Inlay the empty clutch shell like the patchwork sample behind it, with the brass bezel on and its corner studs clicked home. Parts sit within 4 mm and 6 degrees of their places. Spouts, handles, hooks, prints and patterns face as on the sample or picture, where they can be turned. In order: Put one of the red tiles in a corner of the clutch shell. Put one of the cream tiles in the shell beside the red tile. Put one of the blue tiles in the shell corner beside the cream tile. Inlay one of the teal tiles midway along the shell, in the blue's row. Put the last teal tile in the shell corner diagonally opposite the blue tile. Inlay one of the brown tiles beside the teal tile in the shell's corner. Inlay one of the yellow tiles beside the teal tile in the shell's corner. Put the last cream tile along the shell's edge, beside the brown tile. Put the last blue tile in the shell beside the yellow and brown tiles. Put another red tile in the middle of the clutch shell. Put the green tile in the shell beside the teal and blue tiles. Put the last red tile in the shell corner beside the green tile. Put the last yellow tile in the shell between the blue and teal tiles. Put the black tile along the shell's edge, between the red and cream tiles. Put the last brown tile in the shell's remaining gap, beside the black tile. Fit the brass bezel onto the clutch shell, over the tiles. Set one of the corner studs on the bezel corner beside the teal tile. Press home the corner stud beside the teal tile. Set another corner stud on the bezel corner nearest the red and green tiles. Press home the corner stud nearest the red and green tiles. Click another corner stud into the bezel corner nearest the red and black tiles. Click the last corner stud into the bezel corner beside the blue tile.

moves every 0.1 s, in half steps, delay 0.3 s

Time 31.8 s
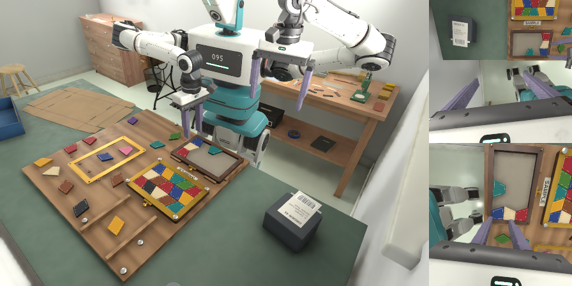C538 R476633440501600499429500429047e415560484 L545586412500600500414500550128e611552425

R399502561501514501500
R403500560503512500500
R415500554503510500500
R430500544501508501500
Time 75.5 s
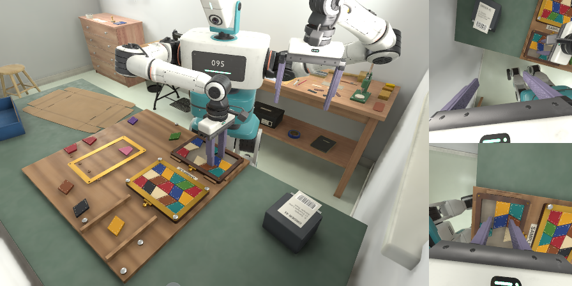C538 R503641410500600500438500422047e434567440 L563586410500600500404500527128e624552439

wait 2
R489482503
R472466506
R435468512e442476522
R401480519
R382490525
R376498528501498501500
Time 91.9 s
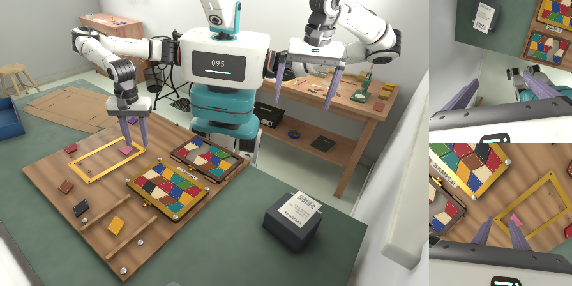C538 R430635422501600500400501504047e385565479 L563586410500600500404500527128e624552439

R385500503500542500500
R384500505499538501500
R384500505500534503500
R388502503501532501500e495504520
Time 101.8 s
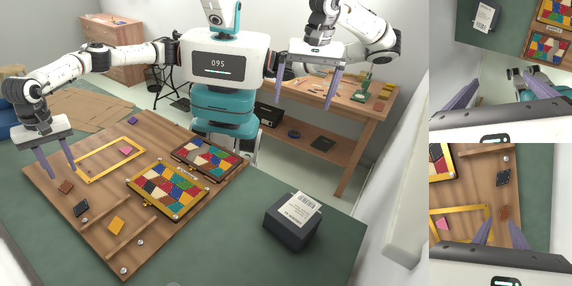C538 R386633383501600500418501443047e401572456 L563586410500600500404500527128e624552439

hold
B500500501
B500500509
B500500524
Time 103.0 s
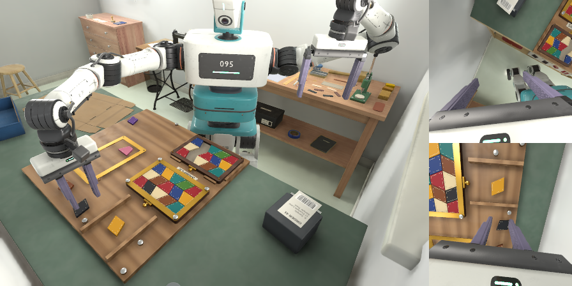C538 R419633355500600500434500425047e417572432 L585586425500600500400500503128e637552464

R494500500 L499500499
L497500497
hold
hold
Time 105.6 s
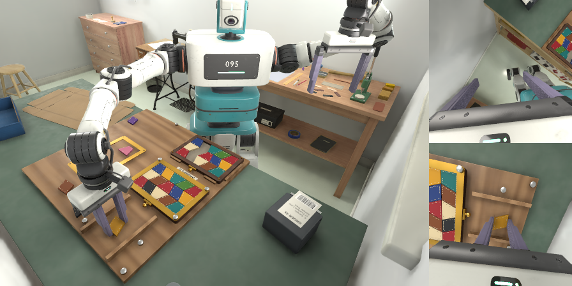C538 R437644345500600500442500419038e428577420 L594586433500600500400500492128e642552481

R507460510
R520456531
R533466555
R542474571
R552484587501502499500
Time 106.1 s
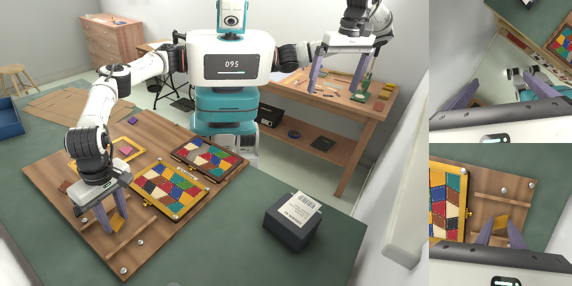C538 R437640346500600500442500419038e427575420 L594586433500600500400500492128e642552481

R560494597
R564500604504502499500
R567500604504504499500
R568500605e480488517
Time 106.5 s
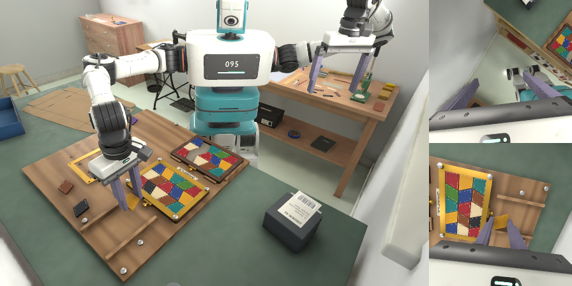C538 R449634363499600499441499419038e411570430 L594586433500600500400500492128e642552481

R567500606501502499500e487486513
R567500606501502499500e497488506
R567500604e507488498
R568500605503502500500
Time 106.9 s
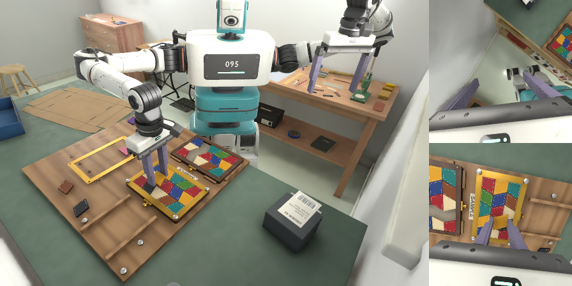C538 R463634385500600499440499420038e406568434 L594586433500600500400500492128e642552481

R568500605
R567502604501502499500
R564506598
R555512584501502499500
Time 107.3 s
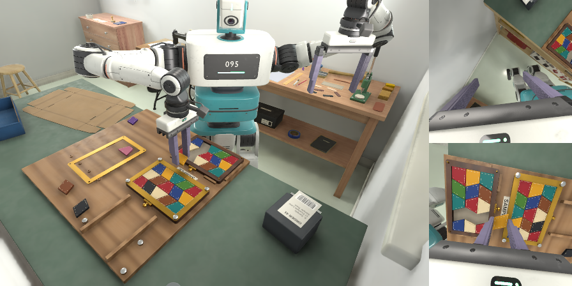C538 R476634405500600499439499421038e407565433 L594586433500600500400500492128e642552481

R542518566
R525522538e527498487
R512520514e511498494
R504512504e503502497
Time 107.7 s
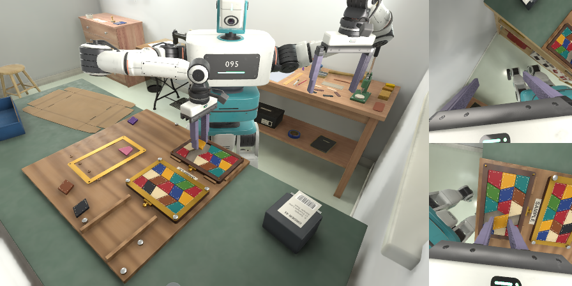C538 R490635425500600499438499422038e415563429 L594586433500600500400500492128e642552481

hold
hold
hold
hold
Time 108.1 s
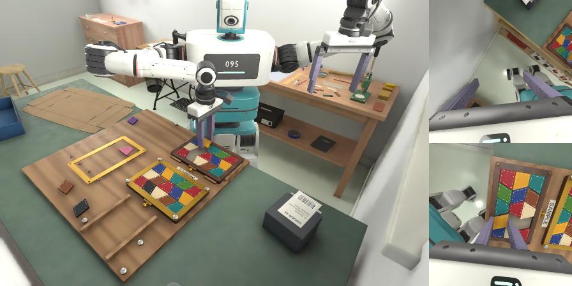C538 R493639430500600500438500422038e419562427 L594586433500600500400500492128e642552481

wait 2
R500504500
R500506500
R500508500
R500510500
hold
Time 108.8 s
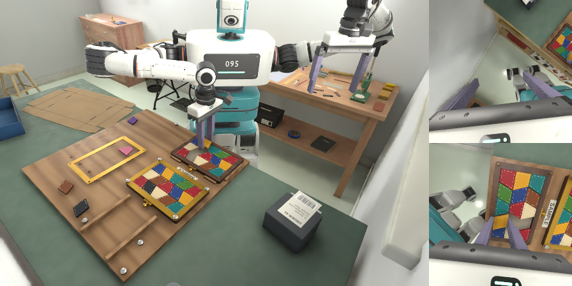C538 R493640430500600500438500422038e419563426 L594586433500600500400500492128e642552481

R501502501500500500510
R501500501500500500509
hold
hold
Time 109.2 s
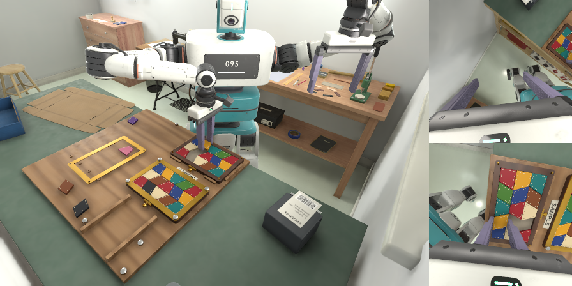C538 R493641430500600500438500422038e419564426 L594586433500600500400500492128e642552481

hold
hold
hold
hold
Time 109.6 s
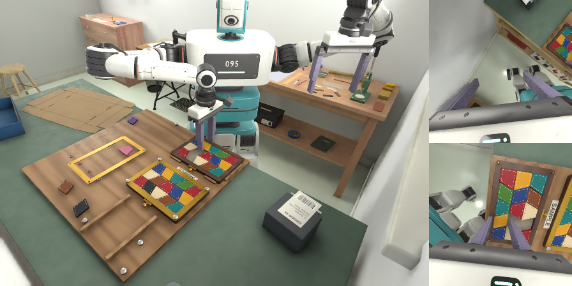C538 R493641430500600500438500422047e419564426 L594586433500600500400500492128e642552481

R490482493
R477466481
R450468457500504500500
R422480433500506500500
R405492420500508500500
R402498417500508500500
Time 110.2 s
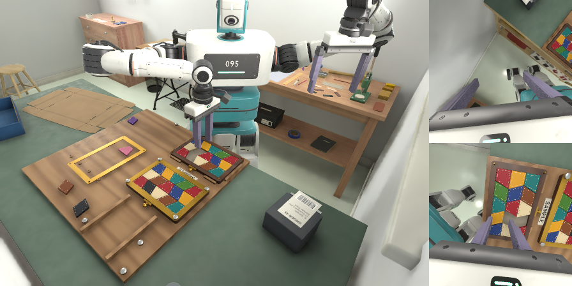C538 R490637427500600500438500422047e416563428 L594586433500600500400500492128e642552481

R402500417500508503500
R401502415500510503500e464510535
R401502415499510501500
R404500415499510501500
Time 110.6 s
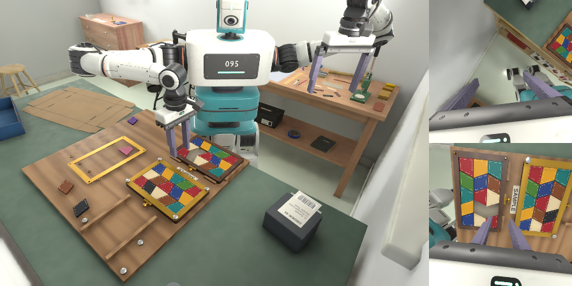C538 R469635410501600500433501426047e401567438 L594586433500600500400500492128e642552481

R404500415499512501500
R402500414499512501500
R402500414499510501500
R404500413499510501500
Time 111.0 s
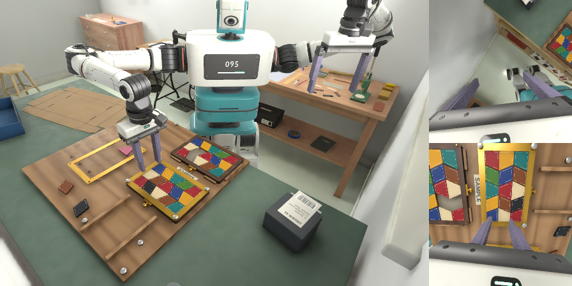C538 R445635390501600501427501432047e394571445 L594586433500600500400500492128e642552481

R405500414499508501500
R408502417497508503500e529496470
R418506424497506503500
R432512438497504503500
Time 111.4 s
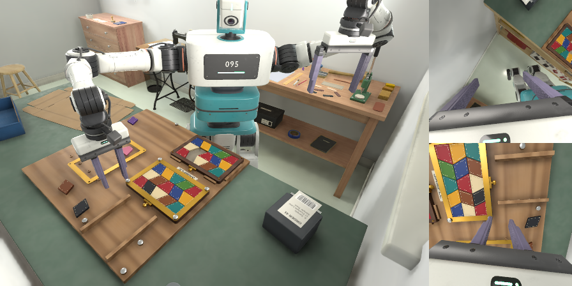C538 R426635375501600501422502437047e395572443 L594586433500600500400500492128e642552481

R460522461
R484522479
R497514489
hold
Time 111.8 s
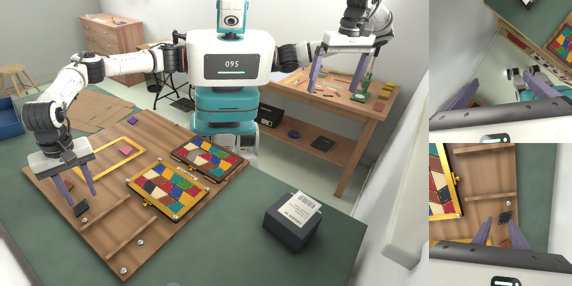C538 R408637361500600501420501440047e402573436 L594586433500600500400500492128e642552481

hold
hold
R500500500
hold
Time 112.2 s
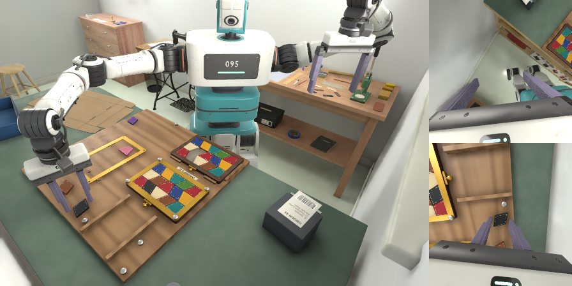C538 R407640359500600500420500440047e404574434 L594586433500600500400500492128e642552481

hold
R501510499500502500497
R501520499
R500522500
R500518500
R500510500
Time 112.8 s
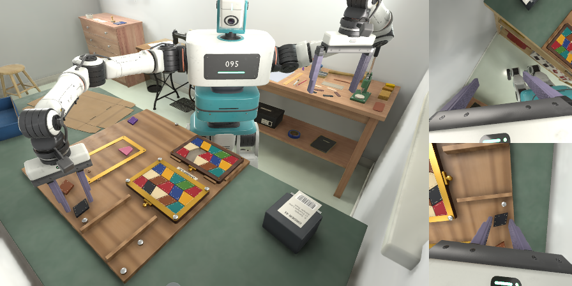C538 R407640359499600500420500441047e404574434 L594586433500600500400500492128e642552481

hold
hold
R500500500499500499492
hold
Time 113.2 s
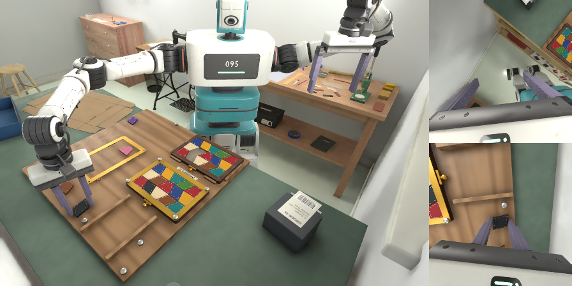C538 R407644359499600500419500441044e403576434 L594586433500600500400500492128e642552481

hold
hold
R500500500501500499497
hold
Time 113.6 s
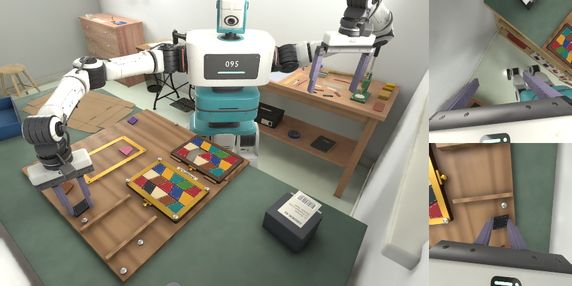C538 R407644359500600499419500441038e403576434 L594586433500600500400500492128e642552481

hold
R506478503
R514458511500498503500
R540452533500496503500
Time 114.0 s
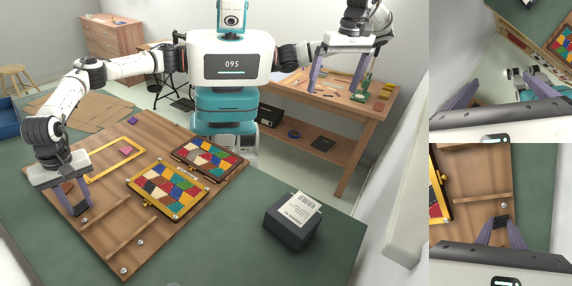C538 R407644359501600500419501441038e403576434 L594586433500600500400500492128e642552481

R570460557500494500500
R589476572501492499500
R598492578501490499500
R602500579501488499500e485492519
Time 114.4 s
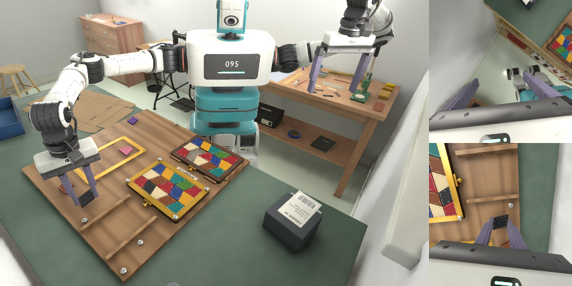C538 R416635366499600499421499439038e399572439 L594586433500600500400500492128e642552481

R600500580501488499500e493490510
R600500580503488497500e501490501
R599500579503488497500
R599502579503488500500
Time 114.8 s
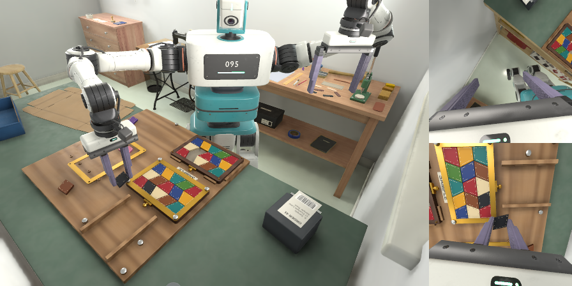C538 R438634382499600499426498432038e395570444 L594586433500600500400500492128e642552481

R602502579501488499500
R602502579501488499500
R599502576501490499500
R586508566501492499500e545484465
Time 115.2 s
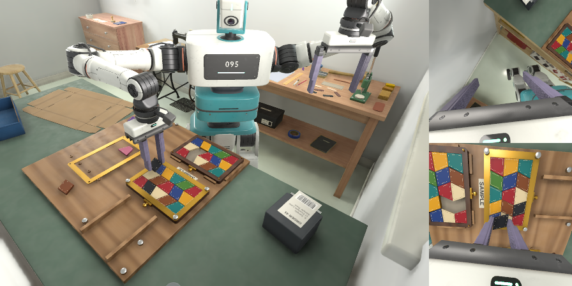C538 R460634399499600499433499426038e398568441 L594586433500600500400500492128e642552481

R570516554e540488470
R543524533501498499500e525500480
R519526515e513506490
R504516504e503506497
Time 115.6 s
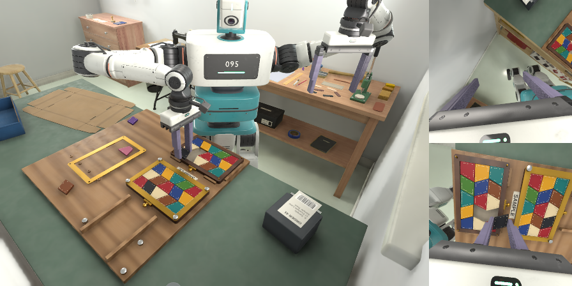C538 R479636413499600499437499422038e407565433 L594586433500600500400500492128e642552481

hold
hold
hold
hold
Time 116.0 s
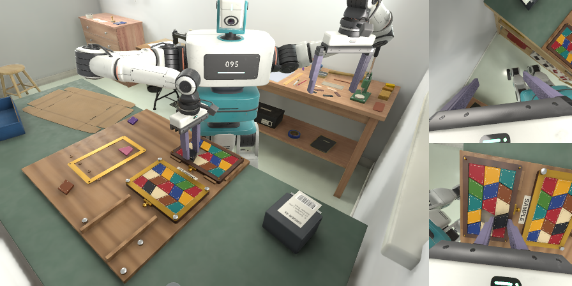C538 R481640415500600500438500422038e409566432 L594586433500600500400500492128e642552481

R500500500
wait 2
R500502500
R500506500
R500508500
R500508500
R500506500
R500502500500500500510
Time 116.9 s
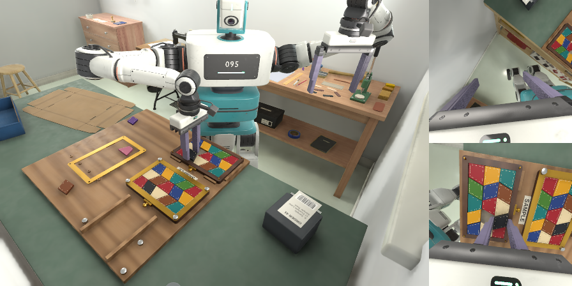C538 R481640415500600500438500422038e409567432 L594586433500600500400500492128e642552481

R500500500500500500509
hold
hold
hold
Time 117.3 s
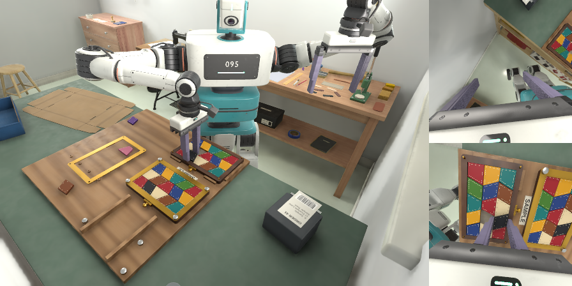C538 R481641415500600500438500422044e409567432 L594586433500600500400500492128e642552481

hold
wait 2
R491482497
R476468491500504500500
R444470477500514500500
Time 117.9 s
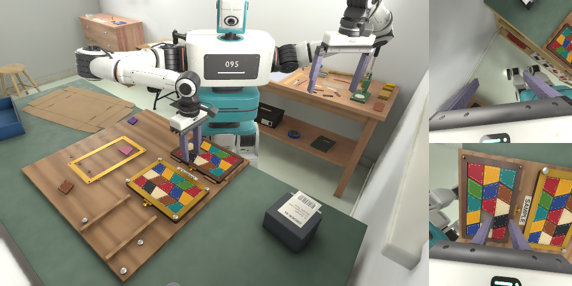C538 R481641415500600500438500422047e409567432 L594586433500600500400500492128e642552481

R412480465500522500500
R395490457500530500500
R393496455500534500500
R395500457500538500500e456512552
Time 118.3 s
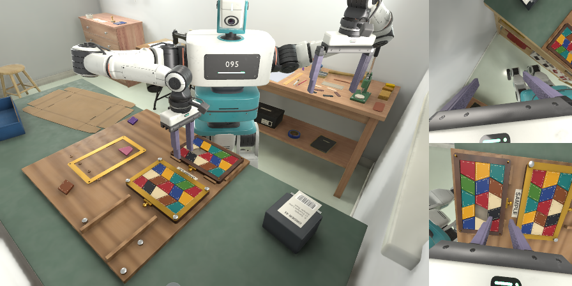C538 R473636411500600500432500426047e404566436 L594586433500600500400500492128e642552481

R393502455500542503500
R392500457500542503500
R393500458499542501500
R395500457499544501500
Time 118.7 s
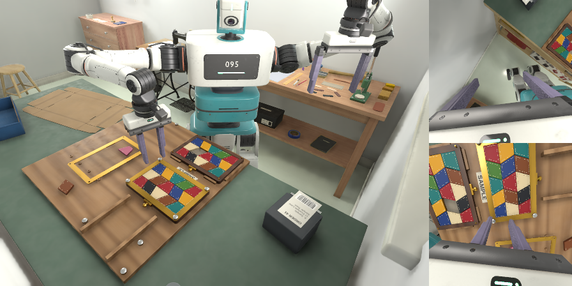C538 R446635401501600500413501451047e390571451 L594586433500600500400500492128e642552481

R396500455499544501500
R396500455499542501500
R393500455500540503500e497498506
R393502455501536501500e504496493
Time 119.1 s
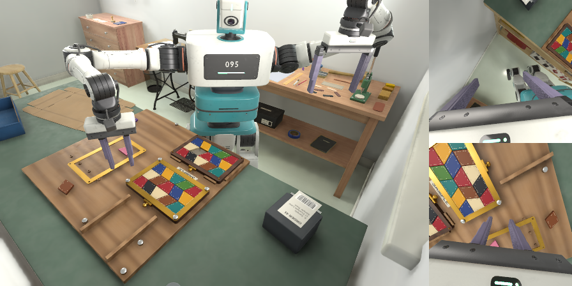C538 R423635392501600500402501481047e385574457 L594586433500600500400500492128e642552481

R396502455499532501500e507496487
R409508462499524501500
R426512467499518501500
R454520478
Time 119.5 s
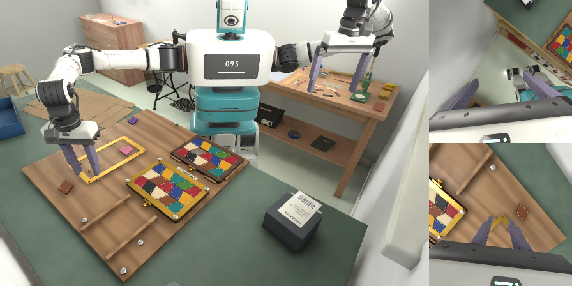C538 R399636383501600501400501509047e386574456 L594586433500600500400500492128e642552481

R480522489
R496514496
R501504499499500501500
hold
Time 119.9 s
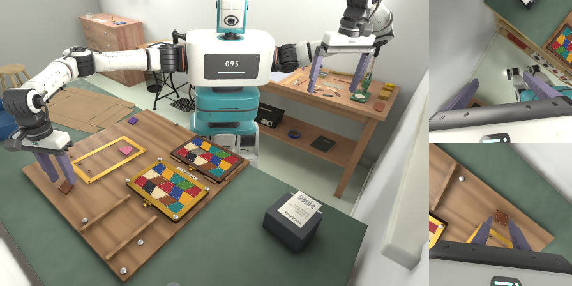C538 R388639379501600501402501517047e387574453 L594586433500600500400500492128e642552481

R501500499
hold
hold
hold
R501510499500500500497
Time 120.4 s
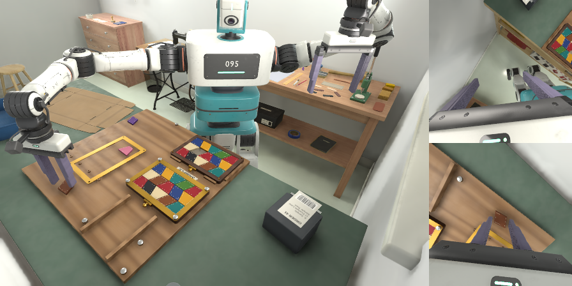C538 R388640378500600500402500517047e387575453 L594586433500600500400500492128e642552481

R500520497
R500522497
R500518497
R500510500
hold
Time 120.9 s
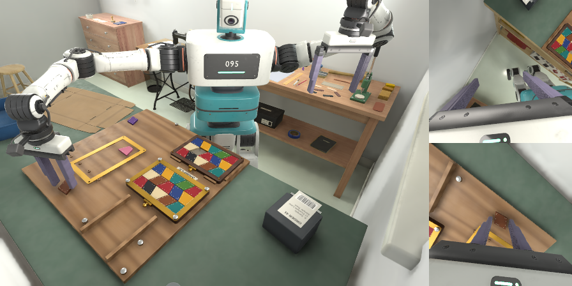C538 R388642378500600500402500517047e387576453 L594586433500600500400500492128e642552481

hold
R500500500500500500492
hold
hold
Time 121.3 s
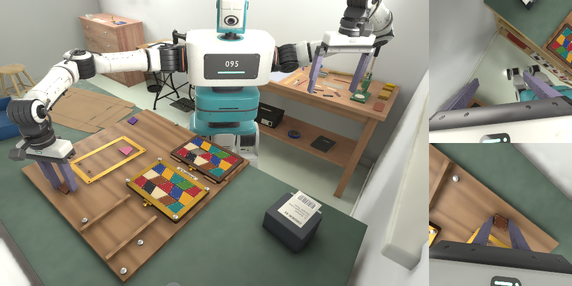C538 R388644378500600500402500517044e387576453 L594586433500600500400500492128e642552481

hold
R504480501
R513460507500496500497
R543452519500490500500
R574458535500482500500
